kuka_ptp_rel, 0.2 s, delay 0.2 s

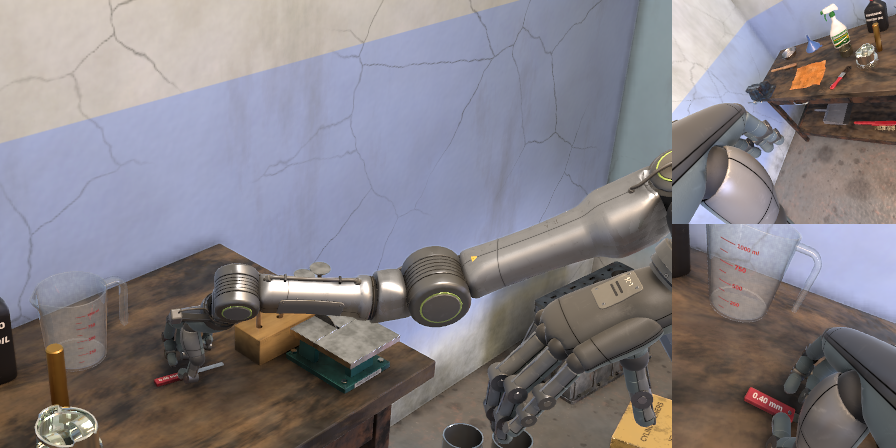R joints 60 10 38 -17 -72 75, 912 -302 10, 18 11 -98, 50 -87 0, 13, tips 20 34 128, 21 78 130, 8 52 88, -12 48 79, -25 47 71. L joints 23 135 124 119 -55 37, 442 407 489, 0 0 -100, -100 0 0, 114, tips 18 13 147, 25 -124 148, 5 -124 149, -15 -125 145, -33 -123 122. Torso joints 765. Camera 696 1147 1057, -3 -89 -46, -100 2 4

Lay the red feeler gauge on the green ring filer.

R: PTP_REL {A1 0.34, A2 0.01, A3 -1.31, A4 -0.07, A5 0.90, A6 0.32}
L: PTP_REL {A1 -0.18, A2 0.15, A3 -0.05, A4 0.10, A5 0.19, A6 -0.10}
